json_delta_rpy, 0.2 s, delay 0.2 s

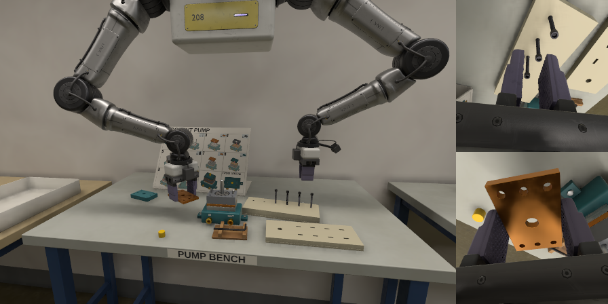R 116 -127 952, 0 0 -100, -77 64 0, 58. L 4 276 990, 0 0 -100, 100 7 0, 20. Base. Camera 817 111 1240, -97 -13 -21, -13 99 -1

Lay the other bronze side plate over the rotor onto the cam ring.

{"right": {"position": {"x": -6.9, "y": 30.4, "z": 23.3}, "rotation": {"roll": 0.0, "pitch": -0.1, "yaw": 7.8}, "grip": 0.51}}
